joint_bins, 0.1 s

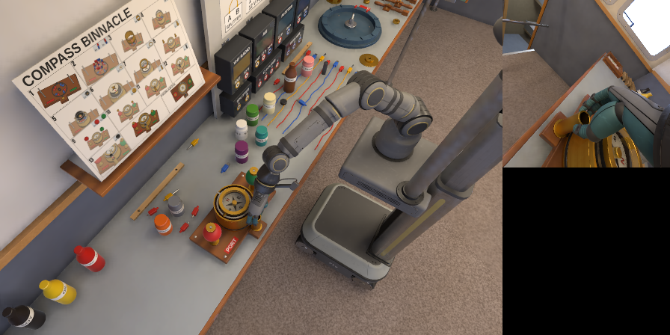R joints -42 46 22 76 11 29 -45, 313 520 97, 0 0 -100, -1 100 0, 19, tips 12 23 104, 20 55 105, 5 55 105. Torso joints 527. Base. Camera 104 894 1069, 29 -45 -85, -83 -55 1

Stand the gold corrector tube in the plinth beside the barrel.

128 128 128 128 128 128 128 13 128 128 128 128 128 128 128 128 128 128 128 128 128
